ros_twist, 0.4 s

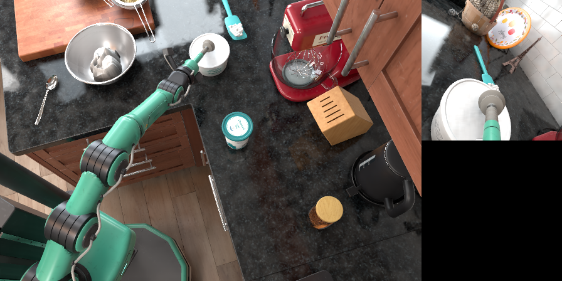R 3 849 103, -6 93 -36, 68 31 67, 40. Camera 430 207 1184, -22 30 -93, 87 49 -5

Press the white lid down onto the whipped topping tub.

twist: {linear: {x: -0.003, y: 0.020, z: -0.064}, angular: {x: 0.01, y: 0.00, z: 0.00}}
gripper: {position: 0.040}
